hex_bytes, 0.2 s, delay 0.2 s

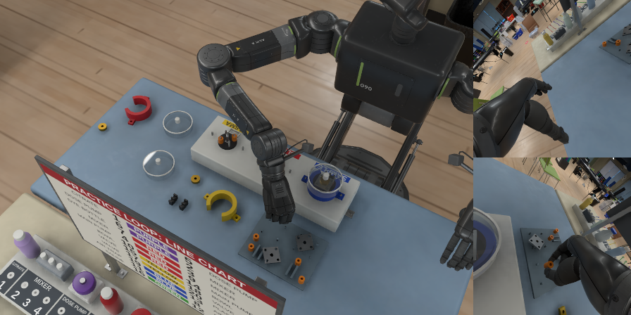R 125 1129 620, 0 100 0, 28 0 -96, 4, tips 15 33 124, 16 60 125, 6 44 68, -10 41 60, -21 40 54. L 517 1021 493, 0 100 0, 53 0 85, 96, tips 15 12 123, 21 -106 124, 4 -106 125, -13 -107 122, -28 -104 102. Base. Camera 1200, 0 81 59, 100 0 0

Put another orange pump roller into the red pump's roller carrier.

8E45DB71E7FE815752FFF80580D8008097E18018008008008008008008008008008048037FD800800800000800800800800800800800800800800800800800800800800800800
